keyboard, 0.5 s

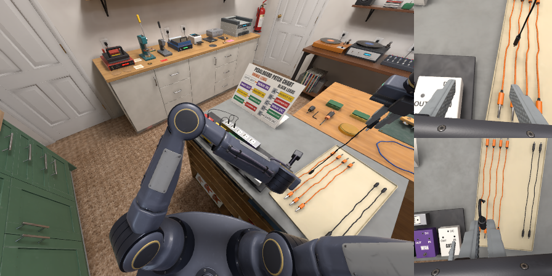R 484 274 289, 19 97 15, 65 -1 -76, 10. L 334 549 271, 55 71 44, 62 1 -79, 75. Base. Camera 688, 0 77 64, 100 0 0

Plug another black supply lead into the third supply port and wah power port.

R> a53 r1 w1 k3 j4 x10 L> d47 f47 s1
